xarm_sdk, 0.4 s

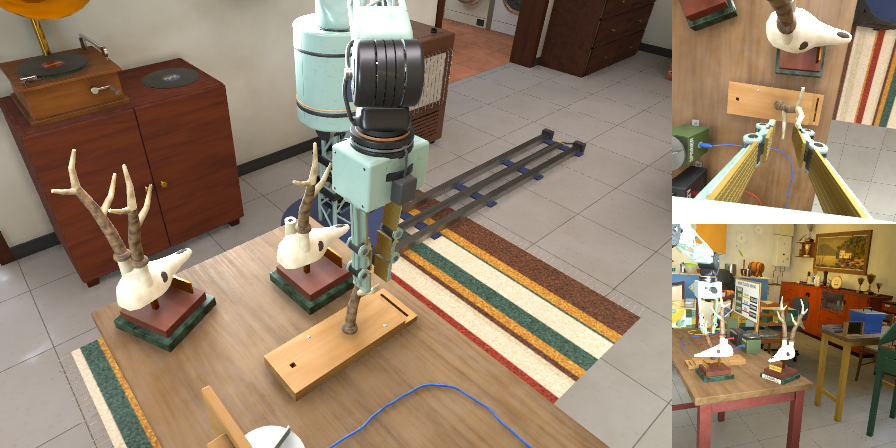R 918 -657 181, 1 -2 -100, 0 100 -2, 34. Camera 1366 -1094 746, -63 50 -60, 63 78 -1
arm.set_servo_cartesian([917.9, -657.4, 180.9, -178.7, 0.4, 180.0])
arm.set_gripper_position(166)

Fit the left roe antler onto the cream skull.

arm.set_servo_cartesian([915.4, -658.5, 138.0, -178.7, 0.4, 180.0])
arm.set_gripper_position(124)
